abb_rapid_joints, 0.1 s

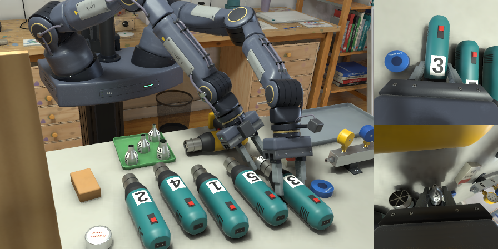R joints -37 79 -22 63 18 10 20, 664 139 31, 55 31 -77, -3 93 36, 35. L joints 9 82 35 35 -56 44 -168, 786 130 29, 48 -18 -86, -13 -98 14, 55. Torso joints 528. Camera 1245 -460 574, -74 47 -48, 52 85 4
T_ROB_R: MoveAbsJ [-36.8,79.1,-22.0,63.1,17.9,10.2,19.6], vmax, fine, tool0;
T_ROB_R: g_MoveTo 34.5;
T_ROB_L: MoveAbsJ [8.7,82.2,35.2,34.9,-55.9,43.8,-168.3], vmax, fine, tool0;
T_ROB_L: g_MoveTo 54.7;
Set_torso [528.5];

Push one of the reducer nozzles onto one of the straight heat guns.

T_ROB_R: MoveAbsJ [-37.3,79.9,-22.8,61.8,18.2,11.1,20.5], vmax, fine, tool0;
T_ROB_R: g_MoveTo 19.6;
T_ROB_L: MoveAbsJ [8.8,82.4,35.2,34.8,-55.9,43.5,-168.4], vmax, fine, tool0;
T_ROB_L: g_MoveTo 40.4;
